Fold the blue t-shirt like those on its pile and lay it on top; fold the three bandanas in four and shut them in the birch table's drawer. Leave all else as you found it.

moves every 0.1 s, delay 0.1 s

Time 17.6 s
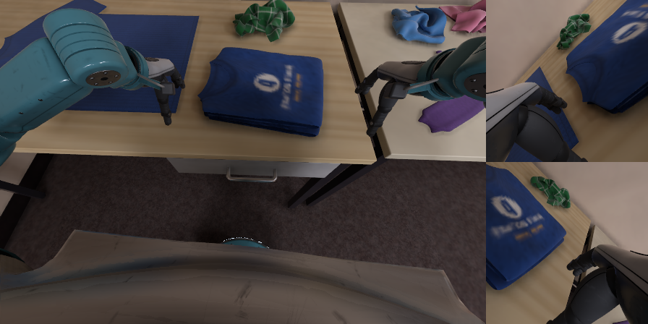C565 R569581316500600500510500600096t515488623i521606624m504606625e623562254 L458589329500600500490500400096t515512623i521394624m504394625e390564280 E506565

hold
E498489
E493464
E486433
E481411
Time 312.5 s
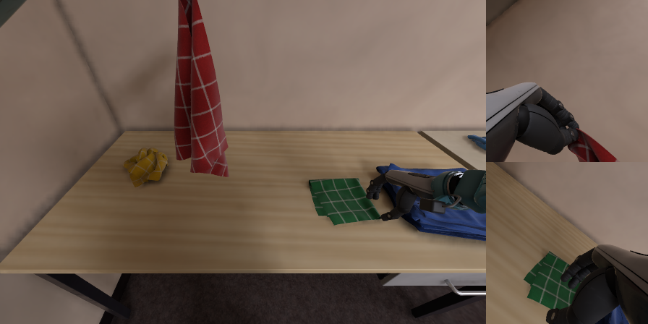C540 R584595317485599506505494600045t515517624i522577625m504577626e636545233 L476493353511557581492582443000t515457622i522448625m504449623e406522287 E500540

R493495505504510511500t500498500i500502500m500501500 L501500502500498500500
R492495505504510511500 L501500502500498500500
R492494505504509510500m500502499 L500500502500498500500
R493494505504509510500t500499500 L501499502500498500500
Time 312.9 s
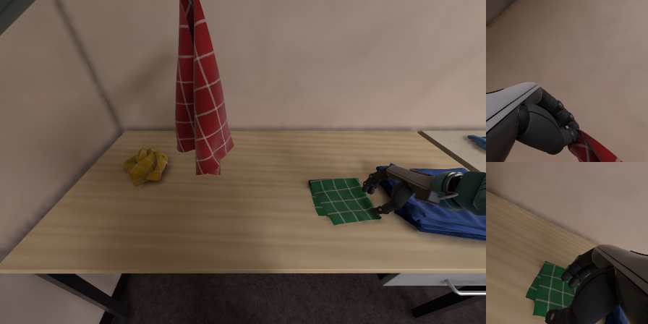C540 R579592320470594516522490597048t515515624i522579625m504578626e637545232 L477493354509557581494582443000t515457622i522447625m504449623e407521288 E500540

R493495506504509511500t500499500 L501499502500498500500
R492495506504509511500 L501500502500498500500
R492495505504509510500t500499500i500501500 L501500502500498500500
R492495505504509510500 L501500502500498500500
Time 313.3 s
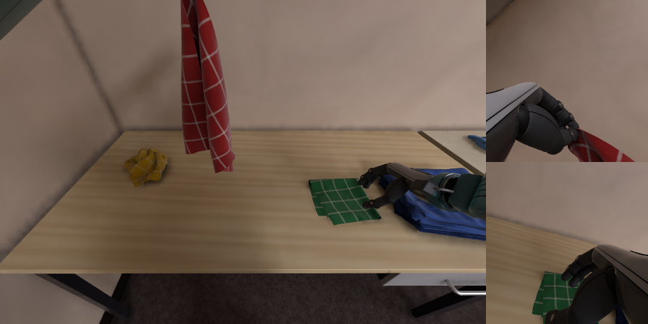C540 R576590323460588525534489593050t515514624i522579625m504580625e636545233 L477493355507557582496582443000t515456622i522447625m504449623e409521288 E500540

R493495505504509511500t500499500i500502500m500501500 L501500502
R492495505504509511500 L501500503500498500500
R491496505504509511500t500499500m500501500
R492496505504509510500t500499500 L501500502501498500500
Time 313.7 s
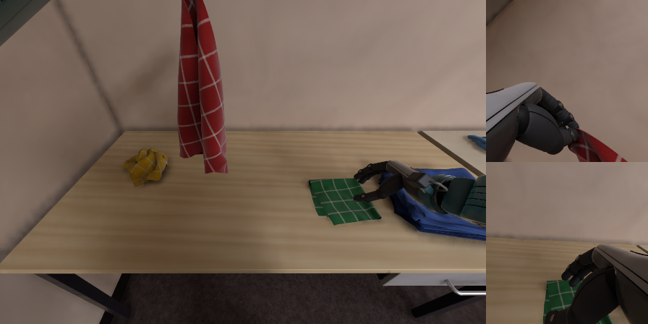C540 R573587325451579536548491587052t515514624i522581625m504580625e636546235 L477493356505558582497582442000t515456622i522447625m504449623e411520289 E500540

R493495505504509510500t500498500m500501500 L501500502501498500500
R492495505504509511500t500499500 L501500503500498500500
R491495505504509511500t500499500i499501500m500502500 L500499503500498500500
R491495505504509511500 L501500502500498500500
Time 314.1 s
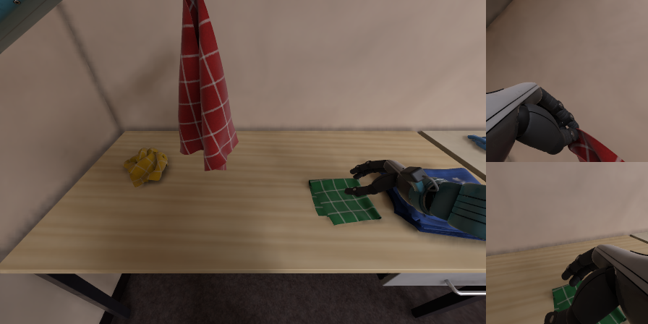C540 R569585328444567548562495579054t515512624i521581625m504581625e635547239 L477493357502557582499582443000t515456622i522447625m504449623e412520290 E500540

R491495505504509511500i500501500 L501500502500498500500
R489496506504506510500
R485495507505501510500 L500500501500499500500
R480495508505497510500
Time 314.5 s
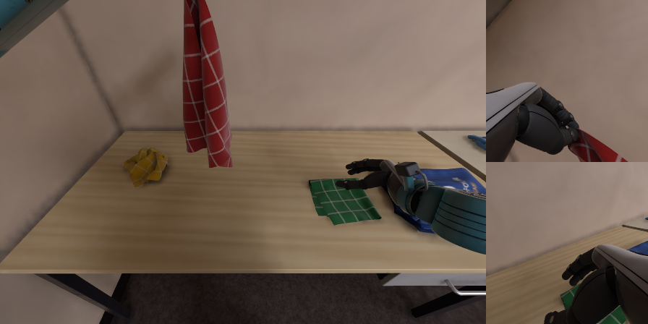C540 R564583330440557556568500573055t515512624i521582625m504582625e634548244 L478493357501557582500582443000t515456622i522447625m504449623e413519290 E500540

R478495509506494510500
R476495509507492510500e497501512
R477495509507492510500e496503512
R476495509507492510500
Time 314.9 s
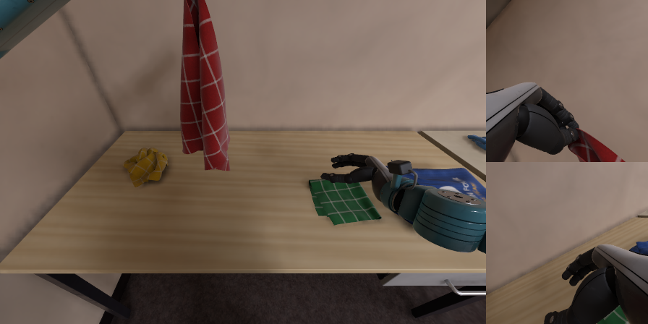C540 R554580334428542555561502579055t515512624i521582625m504582625e632549249 L478493357500557582500582443000t515456622i522447625m504449623e413519290 E500540

R476496509506492511500
R476495509506491510500e494514512
R475495508506491510500e492524510
R475495508507492510500e491532508
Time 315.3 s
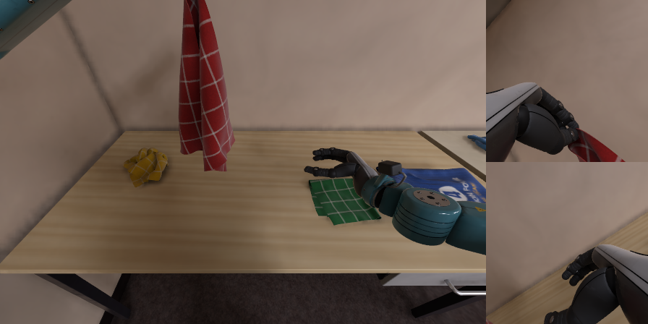C540 R544577338416526548551503586055t515512624i521582625m504582625e630556254 L478493357500557582500582443000t515456622i522447625m504449623e413519290 E500540

R476495509507492511500e488536507
R476495510507492510500e485538507
R477495510506492510500e483537506
R481496508505494508500e484531505
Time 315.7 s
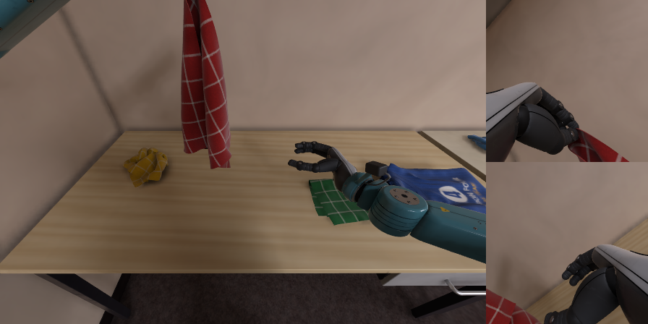C540 R533574341408509539539501592055t515512624i521582625m504582625e624571258 L478493357500557582500582443000t515456622i522447625m504449623e413519290 E500540

R487498505504496506500
R493499502502498504500
hold
hold
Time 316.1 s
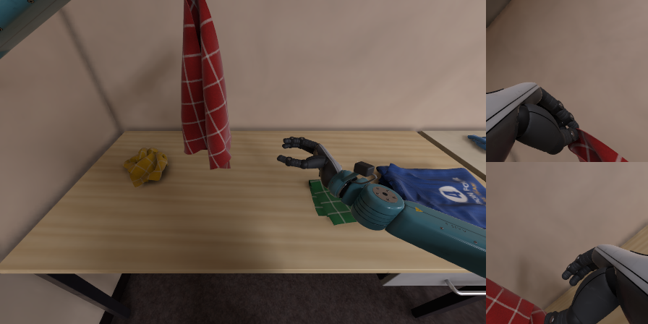C540 R528573343406500534534500594055t515512624i521582625m504582625e620577258 L478493357500557582500582443000t515456622i522447625m504449623e413519290 E500540

hold
hold
hold
hold
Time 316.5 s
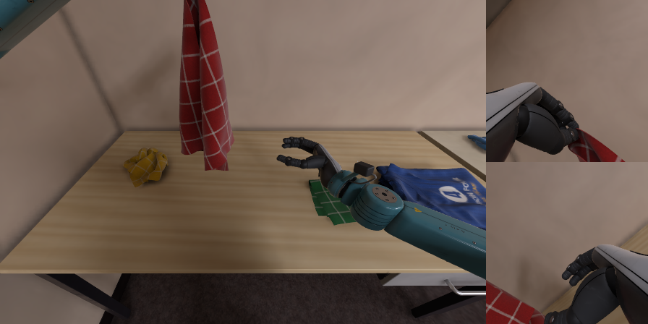C540 R528573343406500534534500594055t515512624i521582625m504582625e620577258 L478493357500557582500582443000t515456622i522447625m504449623e413519290 E500540

hold
hold
hold
hold
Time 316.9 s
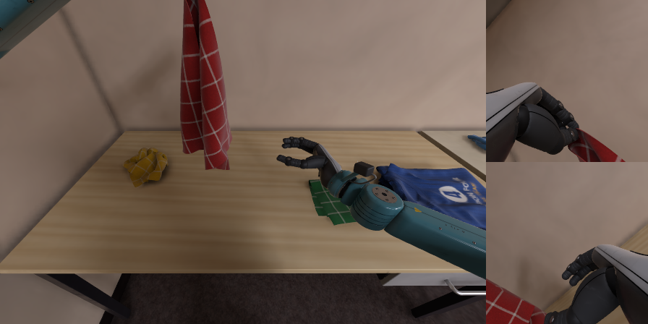C540 R528573343406500534534500594055t515512624i521582625m504582625e620577258 L478493357500557582500582443000t515456622i522447625m504449623e413519290 E500540

hold
hold
hold
hold
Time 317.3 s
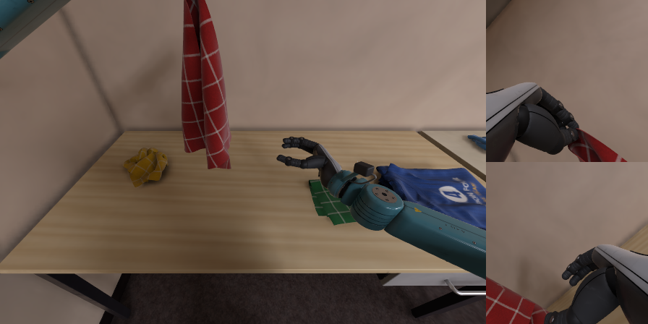C540 R528573343406500534534500594055t515512624i521582625m504582625e620577258 L478493357500557582500582443000t515456622i522447625m504449623e413519290 E500540

hold
hold
hold
hold
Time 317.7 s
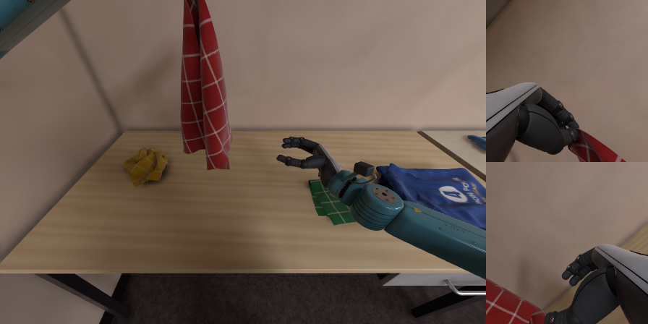C540 R528573343406500534534500594055t515512624i521582625m504582625e620577258 L478493357500557582500582443000t515456622i522447625m504449623e413519290 E500540

hold
hold
hold
hold
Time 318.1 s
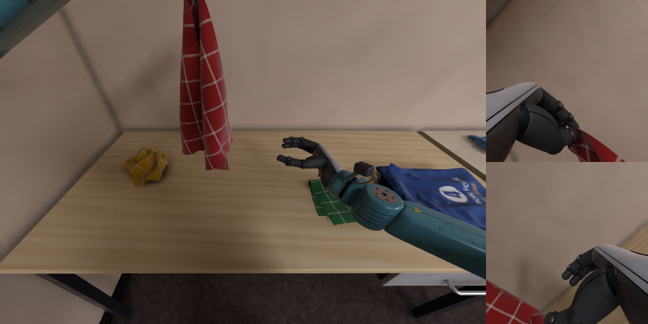C540 R528573343406500534534500594055t515512624i521582625m504582625e620577258 L478493357500557582500582443000t515456622i522447625m504449623e413519290 E500540

hold
hold
hold
hold
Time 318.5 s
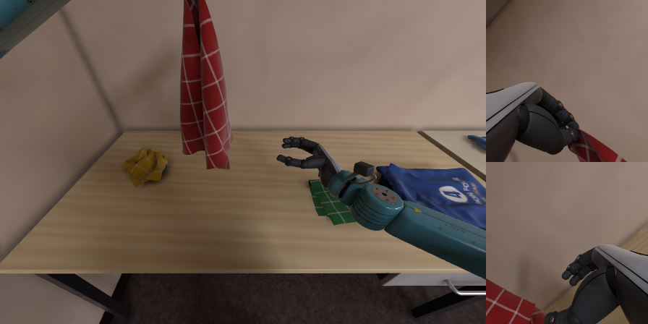C540 R528573343406500534534500594055t515512624i521582625m504582625e620577258 L478493357500557582500582443000t515456622i522447625m504449623e413519290 E500540

hold
hold
hold
hold
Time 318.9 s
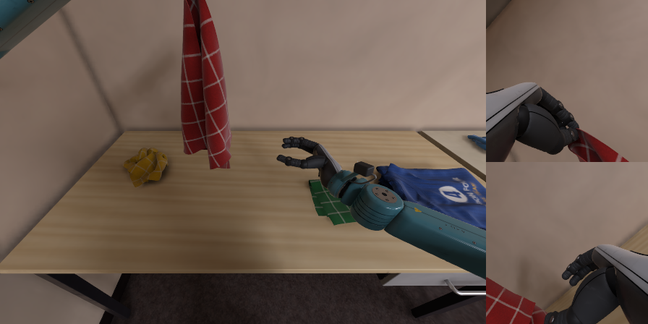C540 R528573343406500534534500594055t515512624i521582625m504582625e620577258 L478493357500557582500582443000t515456622i522447625m504449623e413519290 E500540

hold
hold
hold
hold
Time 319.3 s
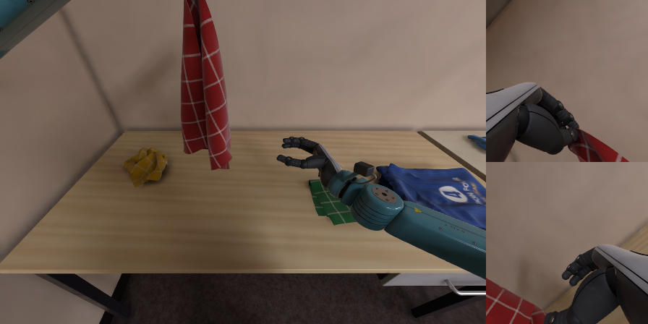C540 R528573343406500534534500594055t515512624i521582625m504582625e620577258 L478493357500557582500582443000t515456622i522447625m504449623e413519290 E500540

hold
hold
hold
hold
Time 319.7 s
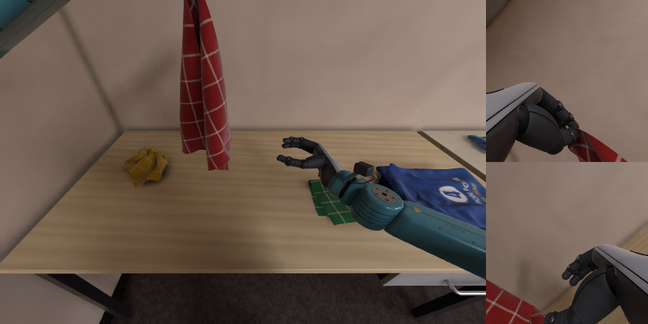C540 R528573343406500534534500594055t515512624i521582625m504582625e620577258 L478493357500557582500582443000t515456622i522447625m504449623e413519290 E500540

hold
hold
hold
hold
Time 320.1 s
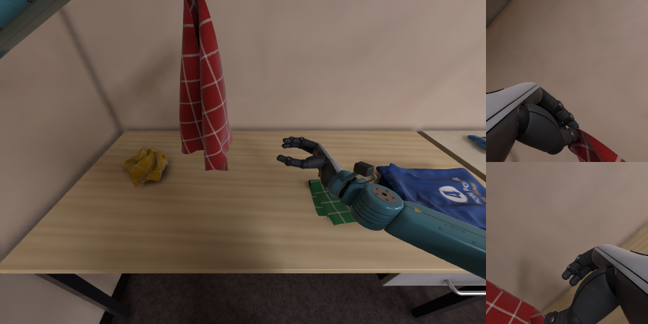C540 R528573343406500534534500594055t515512624i521582625m504582625e620577258 L478493357500557582500582443000t515456622i522447625m504449623e413519290 E500540

hold
hold
hold
hold
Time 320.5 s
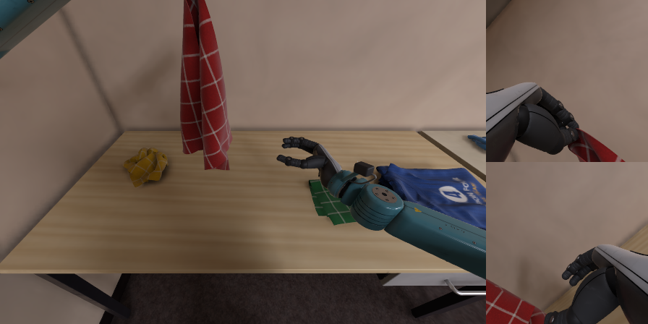C540 R528573343406500534534500594055t515512624i521582625m504582625e620577258 L478493357500557582500582443000t515456622i522447625m504449623e413519290 E500540

hold
hold
hold
hold
